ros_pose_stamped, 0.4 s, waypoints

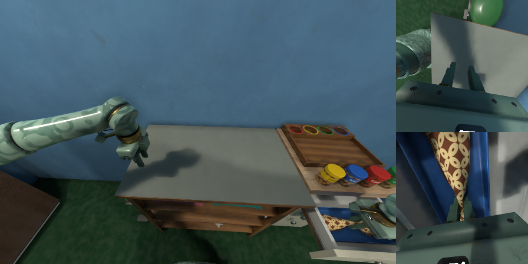R 329 -606 19, 1 0 -100, 100 1 1, 8. L 450 227 233, -1 -1 -100, 100 -3 -1, 30. Base. Camera 175 4 653, 72 4 -70, 5 -100 0
right_pose: {position: {x: 0.3287, y: -0.6064, z: 0.0188}, orientation: {x: 0.703, y: 0.711, z: 0.003, w: 0.005}}
right_gripper: {position: 0.0085}
left_pose: {position: {x: 0.4501, y: 0.2267, z: 0.2326}, orientation: {x: 0.718, y: 0.696, z: -0.005, w: 0.000}}
left_gripper: {position: 0.0295}
base: {forward: 0.0000, left: 0.0000, turn_left: 0.000}

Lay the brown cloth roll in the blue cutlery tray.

right_pose: {position: {x: 0.3288, y: -0.6065, z: 0.0215}, orientation: {x: 0.703, y: 0.711, z: 0.003, w: 0.005}}
right_gripper: {position: 0.0235}
left_pose: {position: {x: 0.4502, y: 0.2269, z: 0.2324}, orientation: {x: 0.718, y: 0.696, z: -0.005, w: 0.000}}
